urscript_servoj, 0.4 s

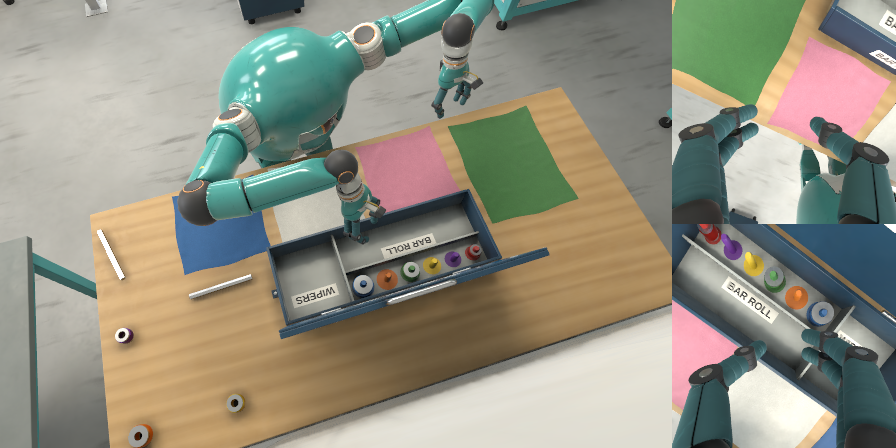R joints 149 75 -92 113 -76 79 -36, 512 -141 187, 33 8 -94, 26 -96 1, 39, tips 0 -29 145, 12 27 147, -12 28 147. L joints 123 94 -51 124 -65 107 -25, 400 268 214, 19 1 -98, 0 -100 -1, 58, tips 0 38 145, 12 -37 147, -12 -37 147. Torso joints 342. Base. Camera 783 -454 1180, -31 24 -92, 65 76 -2
servoj([2.6056, 1.3079, -1.6069, 1.9794, -1.3186, 1.3862, -0.6298]) # right
rq_move(177) # right
set_thumb([0.000, -0.029, 0.145]) # right
set_index([0.012, 0.027, 0.147]) # right
set_middle([-0.012, 0.028, 0.147]) # right
servoj([2.1533, 1.6490, -0.8853, 2.1724, -1.1344, 1.8601, -0.4415]) # left
rq_move(139) # left
set_thumb([0.000, 0.038, 0.145]) # left
set_index([0.012, -0.037, 0.147]) # left
set_middle([-0.012, -0.037, 0.147]) # left
set_torso([0.342])
set_base([0.000, 0.000, 0.0000])

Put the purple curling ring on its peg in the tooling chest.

servoj([2.6088, 1.3868, -1.6070, 2.0362, -1.3268, 1.4125, -0.5897]) # right
rq_move(140) # right
set_thumb([0.000, -0.038, 0.145]) # right
set_index([0.012, 0.037, 0.147]) # right
set_middle([-0.012, 0.037, 0.147]) # right
servoj([2.1537, 1.6481, -0.8852, 2.1725, -1.1343, 1.8603, -0.4407]) # left
set_index([0.012, -0.037, 0.146]) # left
set_middle([-0.012, -0.036, 0.147]) # left
set_base([0.000, 0.000, 0.0001])
